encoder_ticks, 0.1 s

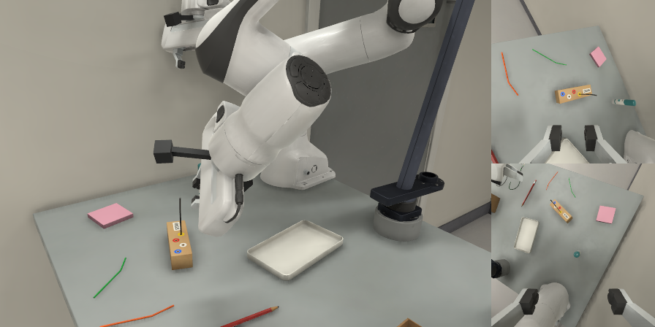R joints -51 -71 23 167 46 88 102, 317 -381 344, 25 34 -91, 52 -84 -17, 80. L joints 29 12 20 131 110 9 -78, 461 -35 184, 27 -62 -74, -38 -77 50, 26. Camera 689 527 476, -45 -81 -37, -87 49 1
1465,1238,2307,3947,2573,3047,3209,80,2379,2190,2276,3536,3305,2151,1158,26

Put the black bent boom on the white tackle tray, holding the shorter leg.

1465,1238,2307,3947,2573,3047,3209,80,2463,2201,2180,3529,3486,2216,914,26
